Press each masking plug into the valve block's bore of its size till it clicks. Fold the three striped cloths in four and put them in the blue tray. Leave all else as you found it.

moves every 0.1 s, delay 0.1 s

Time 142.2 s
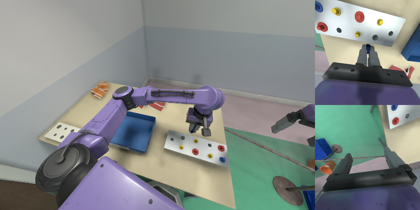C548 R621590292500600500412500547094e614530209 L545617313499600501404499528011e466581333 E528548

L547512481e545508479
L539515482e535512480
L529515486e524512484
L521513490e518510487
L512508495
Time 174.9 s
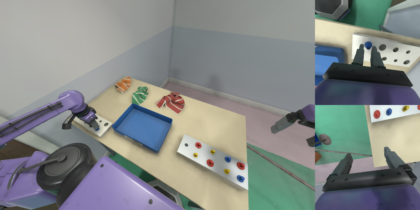C548 R621590292500600500412500547094e614531209 L409633328500600500412500547023e376565252 E528548

hold
L499506502
L498512503
L499515502
L499513501
L500510500
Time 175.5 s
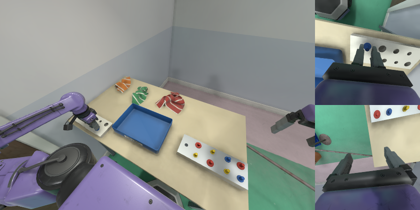C548 R621590292500600500412500547094e614531209 L409637329500600500412500547023e376566254 E528548

L500507500
L500504500
hold
hold
L500500500500500500477
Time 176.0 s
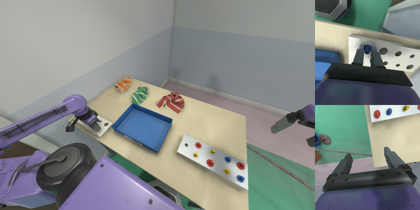C548 R621590292500600500412500547094e614531209 L408640329500600500412500547023e376566254 E528548

hold
hold
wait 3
L500494500
L500488500
L500484500
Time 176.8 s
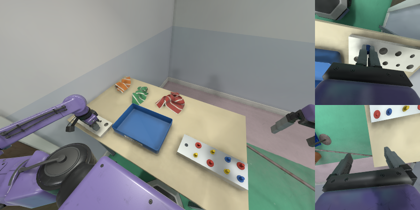C548 R621590292500600500412500547094e614531209 L409639329500600500412500547011e376566254 E528548

L501483500
L501482502
L503481506
L508478512
L514474517
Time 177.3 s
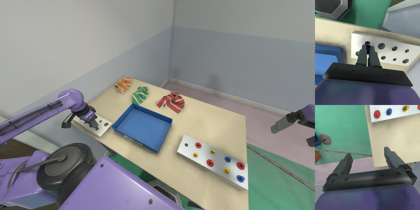C548 R621590292500600500412500547094e614531209 L409631330500600500412500547011e376564254 E528548

L525472522
L535472525
L544477525
L549483523
L552489521
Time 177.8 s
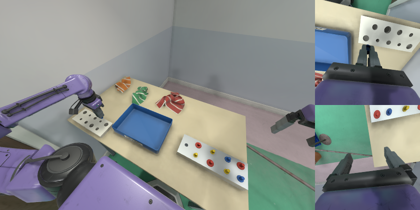C548 R621590292500600500412500547094e614531209 L421620339500600499412500547011e376562269 E528548

L554493519
L555496516
L556497514
L557498511
L557498509
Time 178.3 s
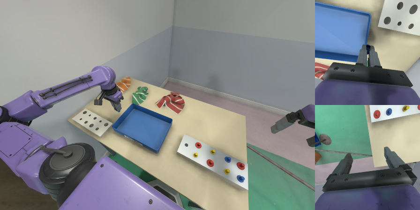C548 R621590292500600500412500547094e614531209 L445616348500600499412500547011e381568294 E528548

L558498506501500500500
L558498503
L558498497
L556499492
L555499484e539509531
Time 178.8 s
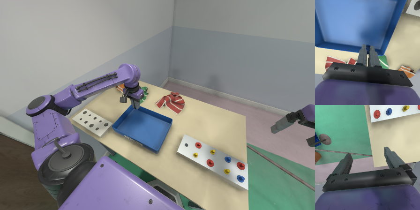C548 R621590292500600500412500547094e614530209 L472615350499600500412499547011e397578316 E528548

L552500478e537508526
L550500471e537506523
L547500467e537504520
L545502464e538502518
L543502462e540500516
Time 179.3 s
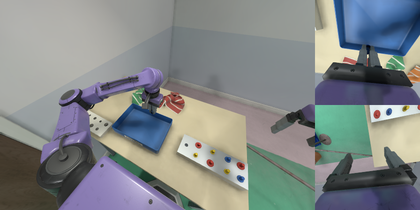C548 R621590292500600500412500547094e614530209 L495615340499600500412499547011e415580328 E528548

L542503461e541501514
L542503460e544500512
L542503460e546499510
L542504461e547499508
L543506462e550499505
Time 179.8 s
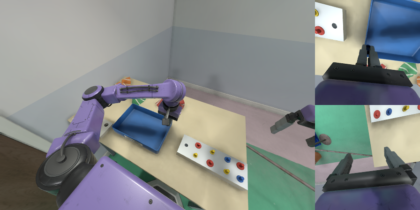C548 R621591292500600500412500547094e614531209 L515617322499600501412499547011e435581335 E528548

L543508464e549501502
L539512469e546506498
L532515475e537510496
L524514482e528512495
L517511487e519508496
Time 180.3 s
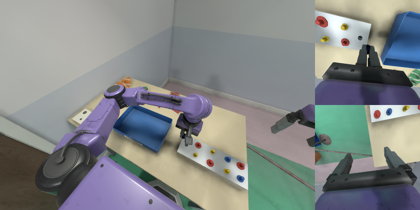C548 R621590292500600500412500547094e614530209 L533621307499600500412499547011e456581336 E528548

L510507492
hold
hold
hold
hold
hold
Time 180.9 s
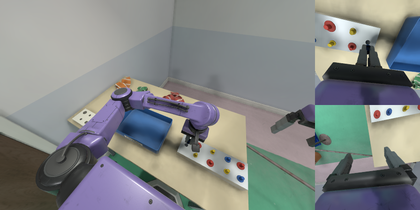C548 R621590292500600500412500547094e614531209 L538624303500600500412500547011e461584334 E528548

L500501500
L499503500
L499505500
L498506500
L498507500
L499507500
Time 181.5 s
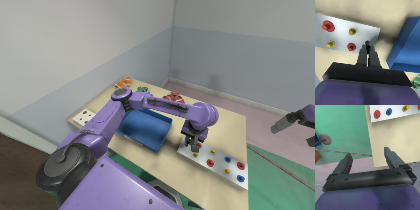C548 R621590292500600500412500547094e614531209 L537626303500600500412500547011e461585334 E528548

L500507499
L500507499
L500507499
L500506500
L500505501e499508499
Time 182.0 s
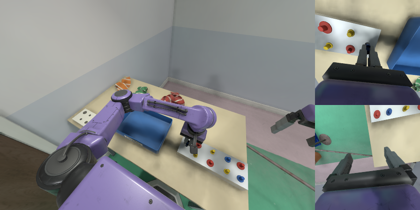C548 R621590292500600500412500547094e614531209 L537629303500600500412500547011e460586334 E528548

L500505501
L500504500
L500504500
L500504499
L500504500
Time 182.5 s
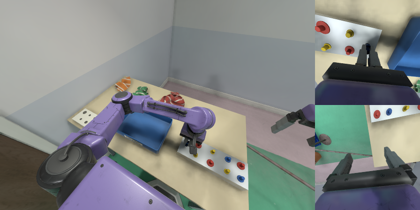C548 R621590292500600500412500547094e614530209 L537631303500600500412500547011e460589334 E528548

L500504500
L499504500
L499504500
L500504500
L500504500
